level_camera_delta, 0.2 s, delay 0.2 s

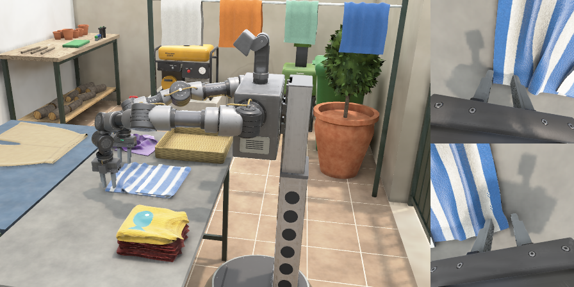R -420 894 2011, 0 99 -14, -98 3 17, 33. L -440 896 1762, 5 100 6, 98 -4 -18, 33. Base. Camera 923, 1 37 93, 100 -1 0

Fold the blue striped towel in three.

R500506500500500500500 L500505500500500500500 B500500500
